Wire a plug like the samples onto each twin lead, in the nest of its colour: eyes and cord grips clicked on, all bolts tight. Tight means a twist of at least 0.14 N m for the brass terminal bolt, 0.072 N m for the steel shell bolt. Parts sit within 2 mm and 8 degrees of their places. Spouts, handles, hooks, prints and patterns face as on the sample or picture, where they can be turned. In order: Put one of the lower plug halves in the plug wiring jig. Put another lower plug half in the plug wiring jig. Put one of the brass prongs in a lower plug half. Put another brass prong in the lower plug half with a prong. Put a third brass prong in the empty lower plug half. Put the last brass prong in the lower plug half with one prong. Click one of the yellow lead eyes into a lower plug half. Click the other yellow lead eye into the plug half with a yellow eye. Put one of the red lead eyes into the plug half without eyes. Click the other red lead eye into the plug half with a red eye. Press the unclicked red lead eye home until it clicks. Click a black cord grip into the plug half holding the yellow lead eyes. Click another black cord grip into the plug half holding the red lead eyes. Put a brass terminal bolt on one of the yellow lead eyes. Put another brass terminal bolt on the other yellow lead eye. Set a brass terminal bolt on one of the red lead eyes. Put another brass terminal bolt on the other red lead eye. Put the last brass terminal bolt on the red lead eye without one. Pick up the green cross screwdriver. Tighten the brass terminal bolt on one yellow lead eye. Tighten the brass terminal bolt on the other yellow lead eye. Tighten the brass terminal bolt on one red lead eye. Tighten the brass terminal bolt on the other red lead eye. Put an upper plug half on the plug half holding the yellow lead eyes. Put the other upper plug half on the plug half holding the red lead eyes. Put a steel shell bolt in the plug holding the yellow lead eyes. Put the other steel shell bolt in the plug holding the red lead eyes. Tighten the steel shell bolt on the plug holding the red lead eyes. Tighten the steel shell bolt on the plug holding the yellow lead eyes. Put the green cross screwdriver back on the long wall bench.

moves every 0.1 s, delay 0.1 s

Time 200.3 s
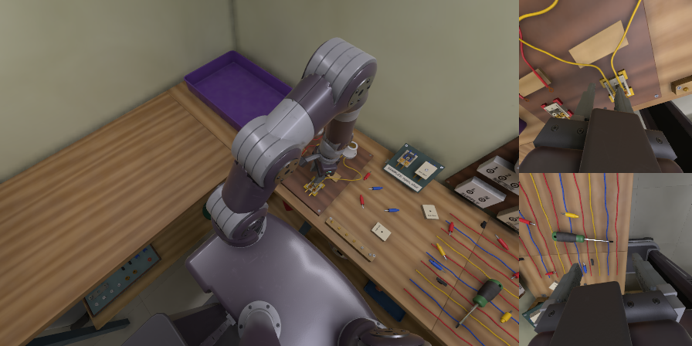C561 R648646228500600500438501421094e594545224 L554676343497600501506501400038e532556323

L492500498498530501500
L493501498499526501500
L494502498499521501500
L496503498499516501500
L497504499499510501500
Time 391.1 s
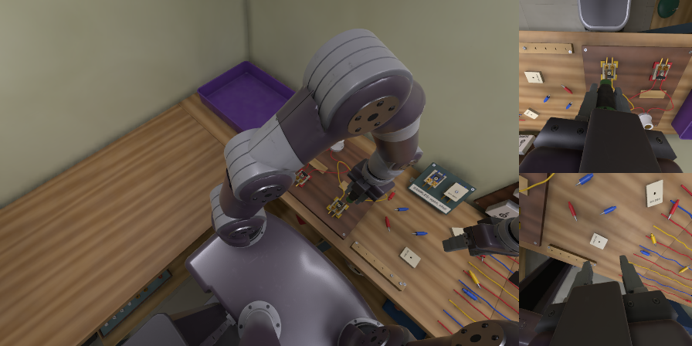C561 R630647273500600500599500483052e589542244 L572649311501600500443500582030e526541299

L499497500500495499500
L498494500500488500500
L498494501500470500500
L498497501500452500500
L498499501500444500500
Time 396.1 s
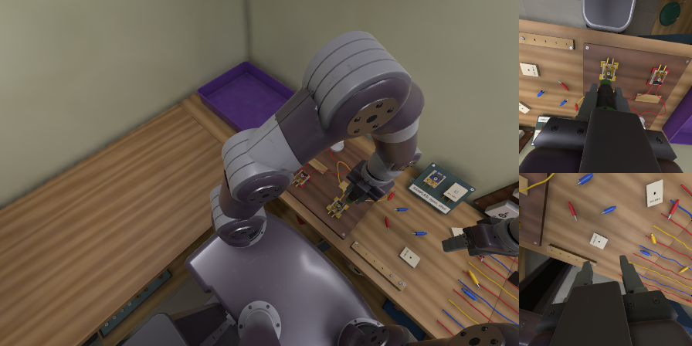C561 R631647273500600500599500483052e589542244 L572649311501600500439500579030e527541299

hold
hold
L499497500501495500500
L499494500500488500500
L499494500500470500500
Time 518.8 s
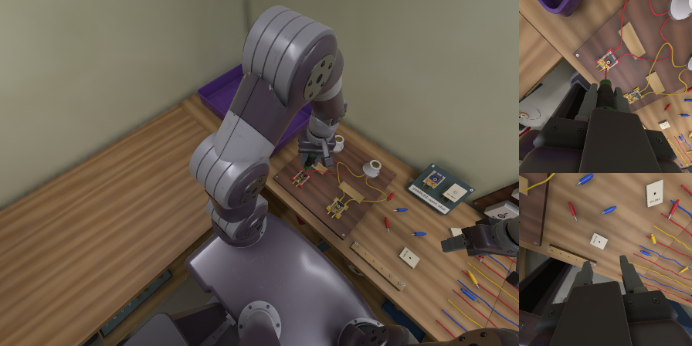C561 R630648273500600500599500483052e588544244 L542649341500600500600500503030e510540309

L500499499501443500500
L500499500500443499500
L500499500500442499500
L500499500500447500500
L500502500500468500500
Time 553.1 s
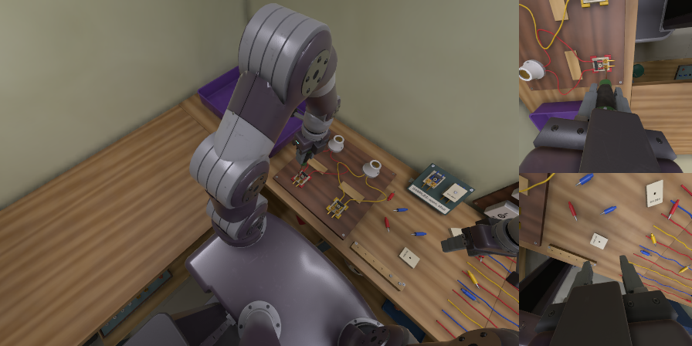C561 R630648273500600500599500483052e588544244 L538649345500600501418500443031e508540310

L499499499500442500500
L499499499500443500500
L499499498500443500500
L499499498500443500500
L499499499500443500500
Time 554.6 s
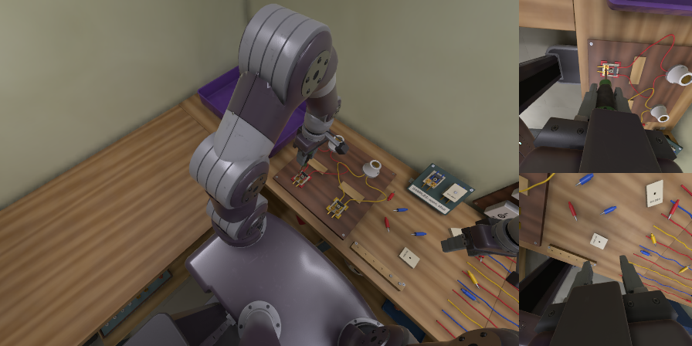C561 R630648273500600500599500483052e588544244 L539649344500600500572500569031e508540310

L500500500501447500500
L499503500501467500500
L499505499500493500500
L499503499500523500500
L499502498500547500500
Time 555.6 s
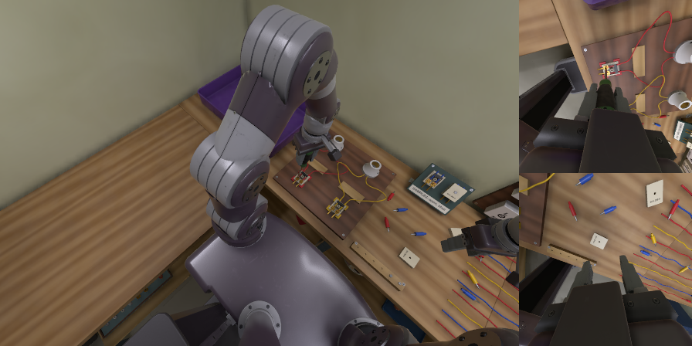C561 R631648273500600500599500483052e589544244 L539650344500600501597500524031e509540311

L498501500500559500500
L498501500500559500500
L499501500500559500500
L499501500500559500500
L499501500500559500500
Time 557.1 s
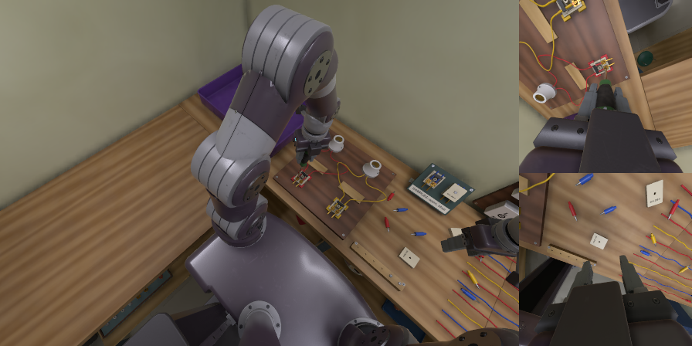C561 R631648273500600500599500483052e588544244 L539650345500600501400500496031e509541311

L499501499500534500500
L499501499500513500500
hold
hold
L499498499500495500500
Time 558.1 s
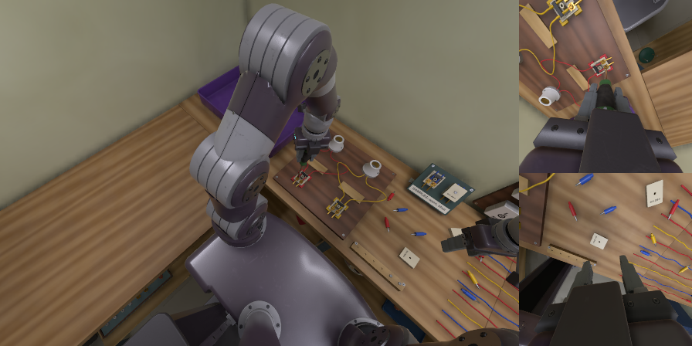C561 R630648273500600500599500483052e588544244 L539649345500600501402500482031e509540310

L498499499500443500500
L499499499500443500500
L499499498500443500500
L499499498500443500500
L499499499500443500500
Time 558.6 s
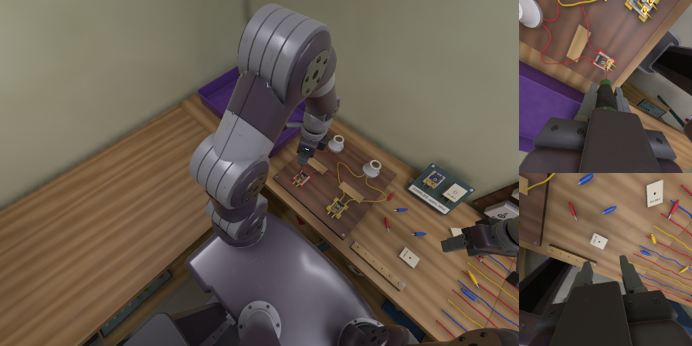C561 R630648273500600500599500483052e588544244 L538649345500600501470501404031e508540310

L499499499500443500500
L499499498500443500500
L499500498500443500500
L500500498500442500500
L500499499500443500500
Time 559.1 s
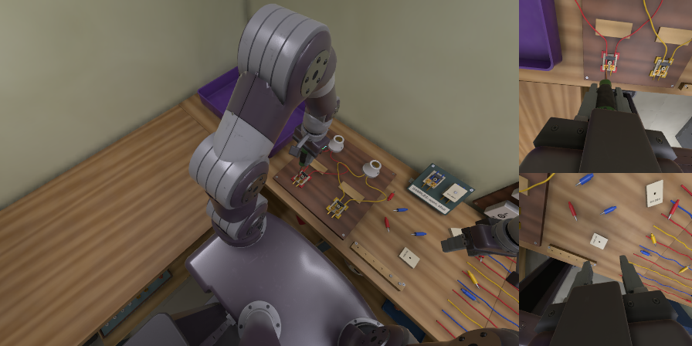C561 R630648273500600500599500483052e588544244 L538649344500600500572500430031e508540310

L500499499500443500500
L500499499500443500500
L501499499500443500500
L501499499501443500500
L500499500501442500500
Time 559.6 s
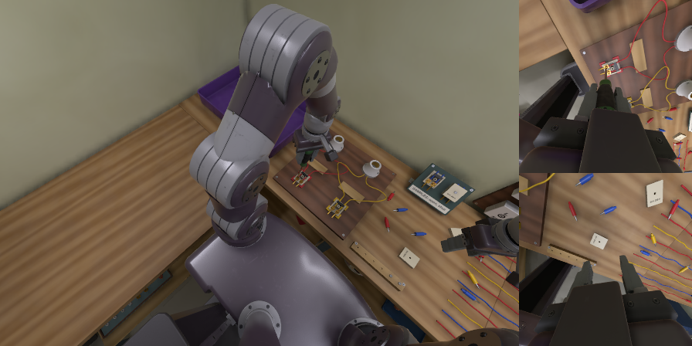C561 R630648273500600500599500483052e588544244 L539649344500600500595500532031e509540310

L500499500500443499500
L500499500500443499500
L500499500501446500500
L500502500501467500500
L499505499500493500500
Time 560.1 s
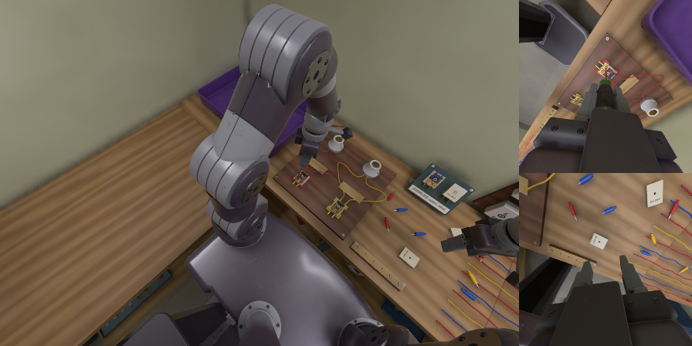C561 R631648273500600500599500483052e588544244 L539649344500600501523499597031e509540310

L499504499500523500500
L499502498500547500500
L498501498500557500500
L498501499500559500500
L498501499499559500500
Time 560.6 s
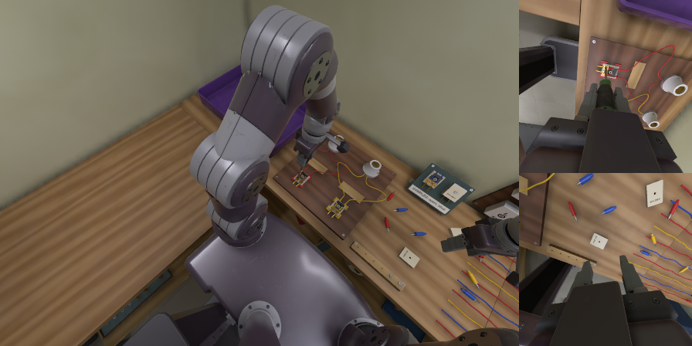C561 R631648273500600500599500483052e588544244 L539650344501600501578499563031e509540311

L498501499500558500500
L498501499500559500500
L498501500500559501500
L498501500500558501500
L498501500500559500500
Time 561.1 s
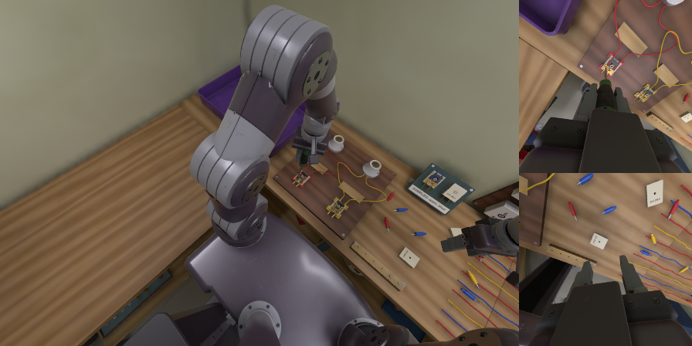C561 R631648273500600500599500483052e588544244 L538650344500600501591500459031e509540311

L498501500500559500500
L499501500500560500500
L499501500500559500500
L499501501500559500500
L499501501500559500500
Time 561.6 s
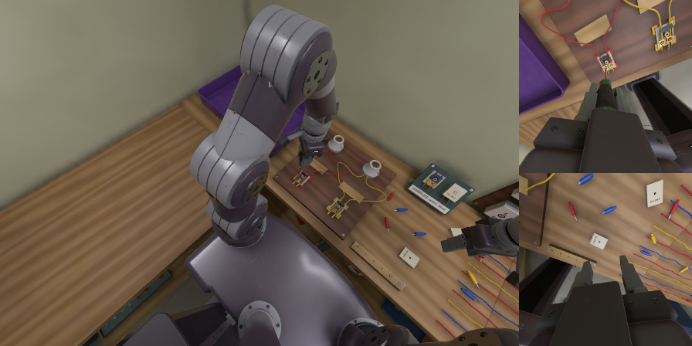C561 R631648273500600500599500483052e588544244 L538650345500600501503501400031e509540311

L500501500500559500500
L500501500500559500500
L500501500500559500500
L500501499500559500500
L500501499500559500500
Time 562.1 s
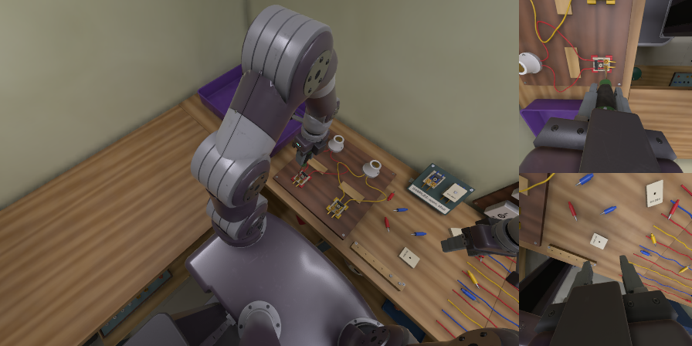C561 R631648273500600500599500483052e588544244 L539651345500600501412500453031e509541311

L500501499500559500500
L500501499500555500500
L499501499500534499500
L499501499500513499500
hold
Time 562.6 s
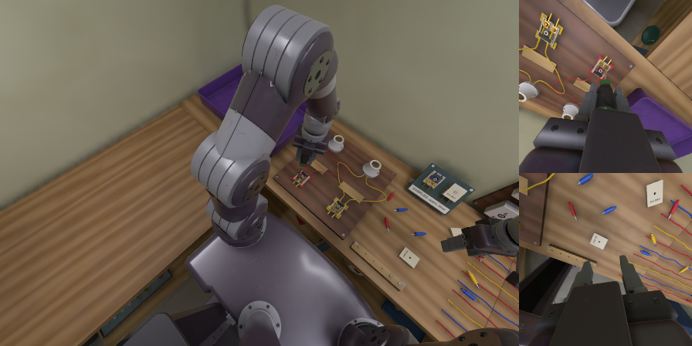C561 R631648273500600500599500483052e588544244 L539651345500600501407500536031e509541311

hold
L499498499500496500500
L499495500500489500500
L499495500500472500500
L498497499500455500500
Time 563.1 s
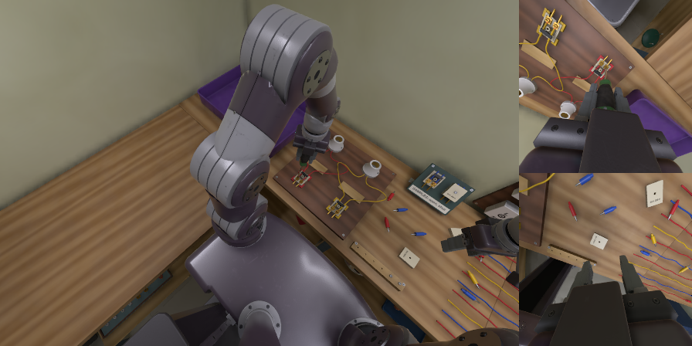C561 R631648273500600500599500483052e588544244 L539650345500600501403500523031e509540310

L498498499500448500500
L498499500500447500500
L498499500500448500500
L498499499500447500500
L499499498500447500500
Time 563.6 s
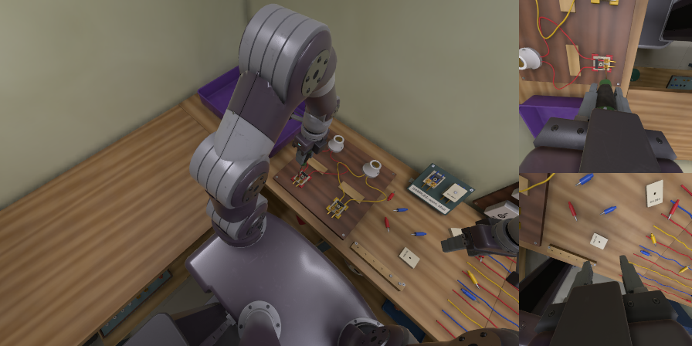C561 R630648273500600500599500483052e588544244 L538649345500600501427501432031e508540310

L499499498500447500500
L499499498500447500500
L499499499500447500500
L499499499500448500500
L499499498500447500500
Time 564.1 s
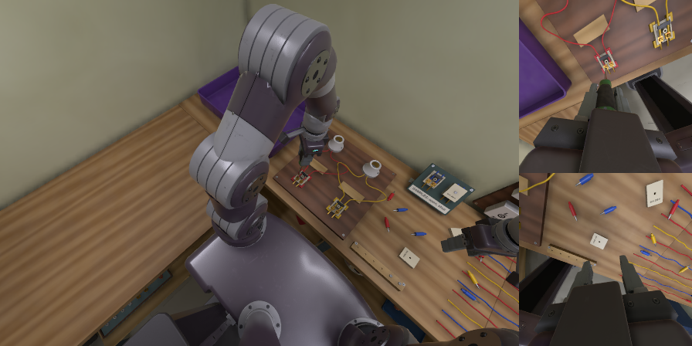C561 R630648273500600500599500483052e588544244 L538649345500600500519501402031e508540310

L500499498500447500500
L500499499500447500500
L500499499500447500500
L500500499501451500500
L500503499501470499500
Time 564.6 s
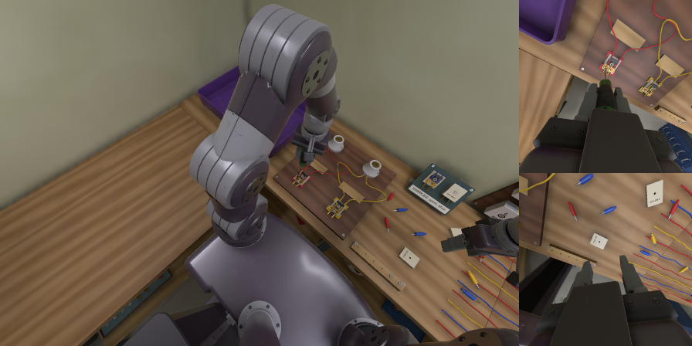C561 R630648273500600500599500483052e588544244 L538649344500600500593500464031e508540310

L499505499500493499500
L499503499500520500500
L499502499500542500500
L498501500500551500500
L498501500500554500500
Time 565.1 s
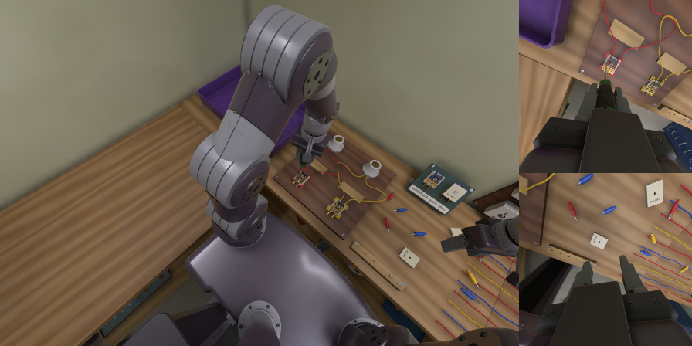C561 R631648273500600500599500483052e589544244 L538651344500600501582500443031e509541311

L499501500500553500500
L499501500500553500500
L499501500500553500500
L499501500500553500500
L500501500500554500500
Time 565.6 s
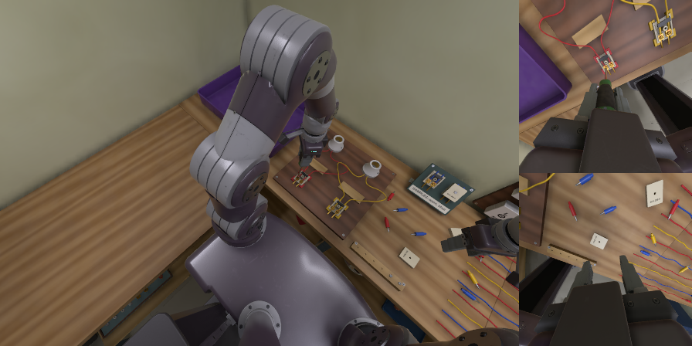C561 R631648273500600500599500483052e588544244 L538651345500600501496501400031e509541311

L500501500500550500500
L500501500500531500500
L499501499500512499500
L499501499
hold
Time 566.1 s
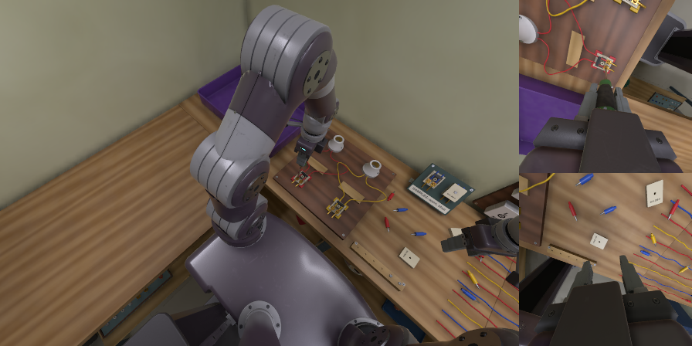C561 R631648273500600500599500483052e588544244 L538651345500600501444501417031e509541311

L500501499500501500500
L500501499500493500500
L499500499500485500500
L499500499500488499500
hold
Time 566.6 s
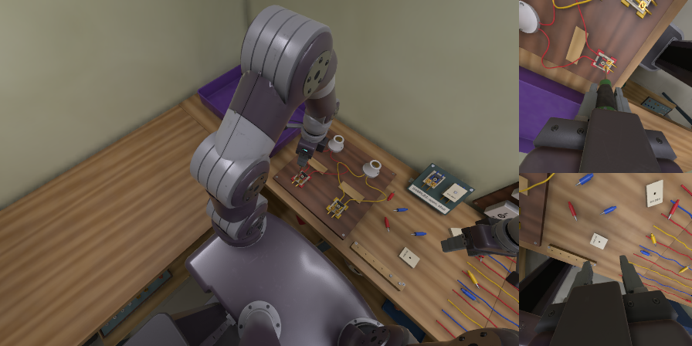C561 R631648273500600500599500483052e588544244 L538651345500600501456501410031e509541311

Le504498505
hold
hold
L499499500
L499498500
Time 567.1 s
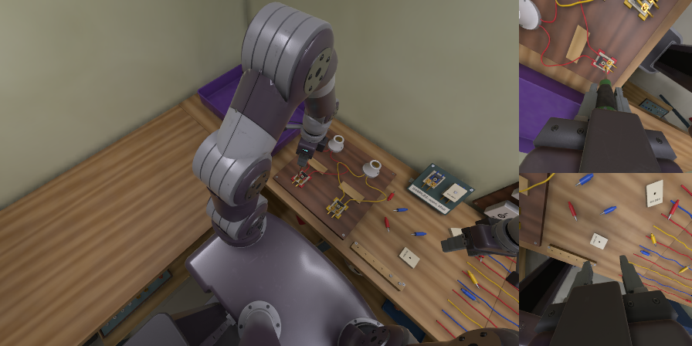C561 R631648273500600500599500483052e588544244 L538651345500600501458501409031e509540311

L499497499500500500500
L500495499
L500493499
L499492500
L499494500
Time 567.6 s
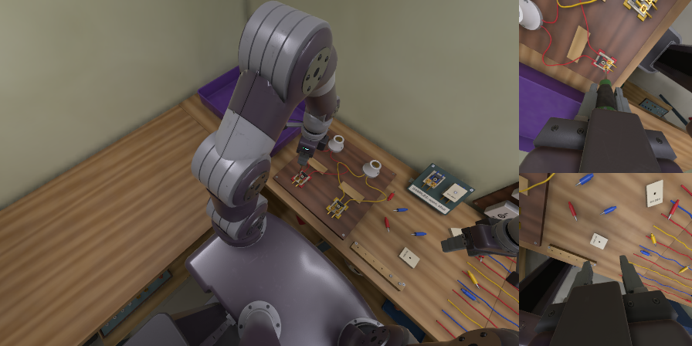C561 R630648273500600500599500483052e588544244 L538648345500600501458501409031e508539310

L499497499
L500498499
hold
hold
hold
R499494499 L499493500
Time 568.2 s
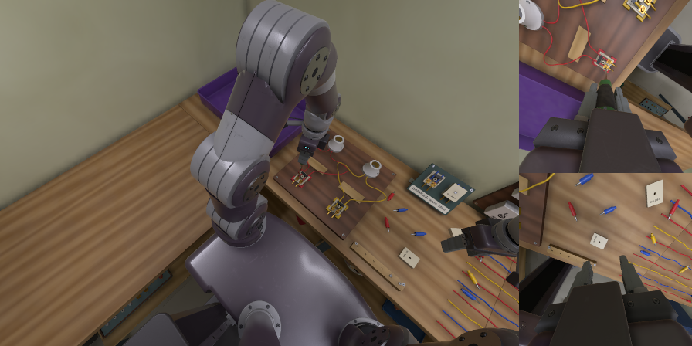C561 R630648273500600500599500483052e588544244 L538647345500600501458501409031e508539309

R499491499500498500500 L498484500500499500500
R497503500500490500500 L493474504500496500500
R494520501500480500508 L487467509501492501500
R492532502500472500500 L473469519503485501500
R492538502500467500500 L458476528504477502500
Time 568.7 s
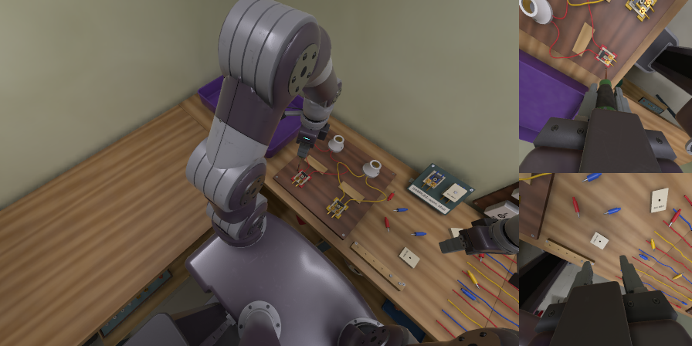C561 R629651273500600500600500499052e589544245 L535637347500600502464501407031e503535305

R491540501500466500500 L448485529505473502500
R492540501500467500500 L444491526506473501500
R493538501500471499500 L441493521506472501500
R494534501500478499500 L439494516506472501500
R495529500501485500500 L438494515507471501500
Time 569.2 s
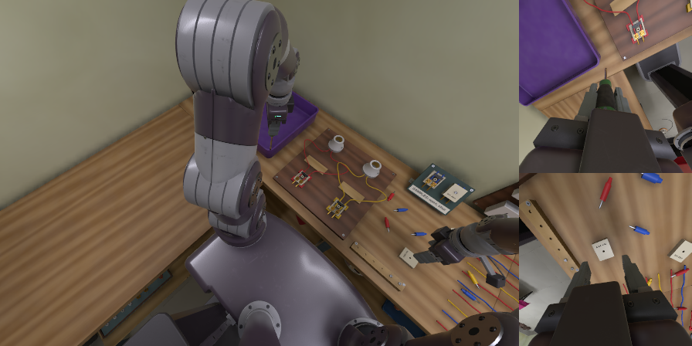C561 R625672274500600499582501557060e597555253 L509629361497600509511510401031e494533301

R498523500501492500500 L439493515507470500500
R499515499 L441493518507471499500
R499508499 L441494521507471499500
R500503500500500499500 L442494522507472498500
L444494522508473498500
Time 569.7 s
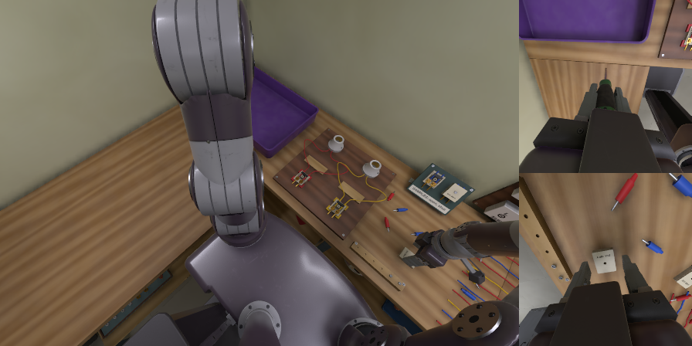C561 R624684275499600500573501568060e601563257 L476626371492598518561519423031e487533303

L450495519507475498500
L457495516506479498500
L465495513505483498500
L473496510504487498500
L482498506503491499500
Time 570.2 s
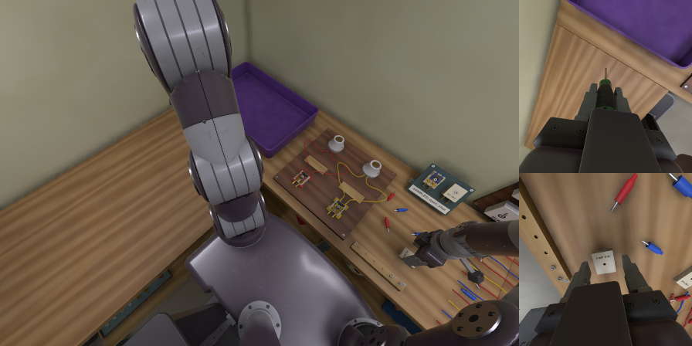C561 R625684275500600499573500568060e602563257 L451623381489596525588521458031e480536311

L489498503502494500500
L495498501
hold
hold
hold
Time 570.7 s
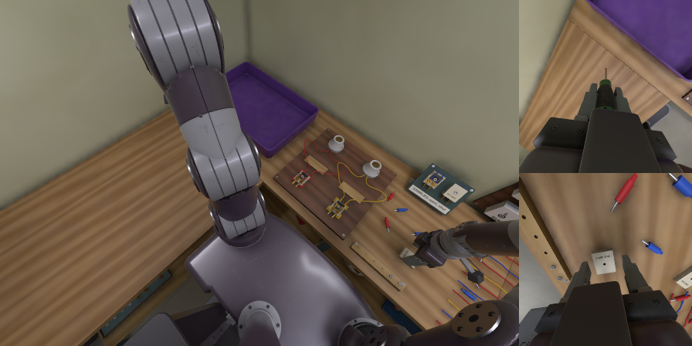C561 R625684275500600499573500568060e602563257 L446623384487595527592522467031e478537313

hold
R500500498 L500499498
hold
Le500495500
hold
L500499499
hold
R501502497
R501506494
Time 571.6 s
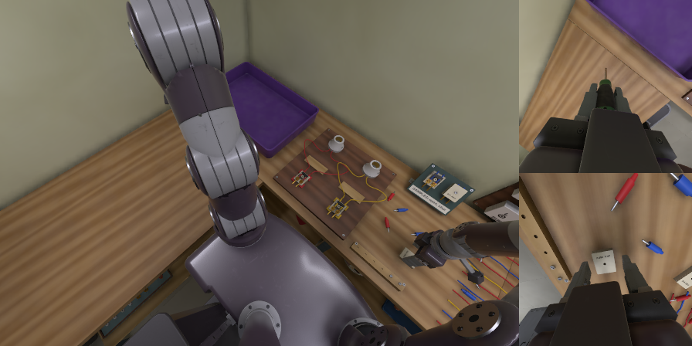C561 R625684275500600499573500568060e602563257 L446623384487595527592522467031e478536313

R501510493
R501513495
R501512497
R500509499
R500506499
